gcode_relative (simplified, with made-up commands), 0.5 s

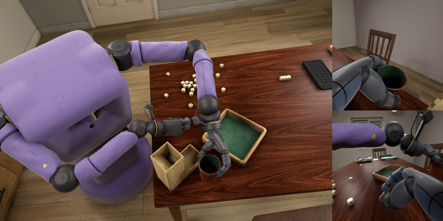R 465 305 811, -23 71 -66, 88 45 17, 9, tips 18 26 105, 26 51 107, 7 51 107. L 683 237 853, 19 -74 -64, -97 -24 0, 63, tips 16 -3 105, 26 -82 106, 7 -82 106. Camera 878 -11 1574, -53 31 -79, 62 78 -10

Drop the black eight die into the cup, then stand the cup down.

T1 G91 G1 X7.0 Y-51.4 Z98.4 A-1.3 B2.5 C-6.5 S0.0
T1 M100 (thumb) 0.0 -1.1 0.0
T1 M100 (middle) 0.0 1.1 0.1
T2 G91 G1 X-67.9 Y18.7 Z49.4 A0.0 B0.0 C-2.9 S48.4
